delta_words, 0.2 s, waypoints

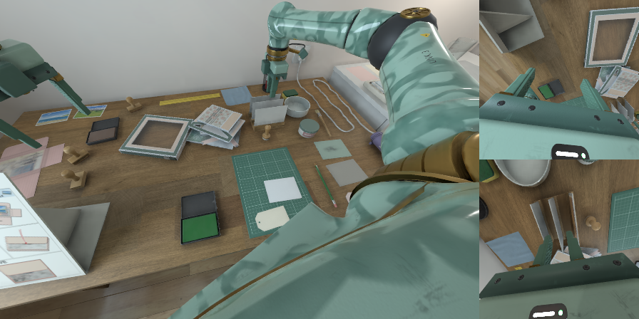R 123 359 576, 1 100 -1, 21 -1 -98, 28. L -351 214 234, 1 100 1, 42 -1 91, 89. Base. Head -35 55. Camera 508, 0 82 57, 100 0 0

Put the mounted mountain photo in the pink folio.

R left 30 down 20 tipaway 0 L left 1 down 1 away 1 cw 1 B500500501 E501500
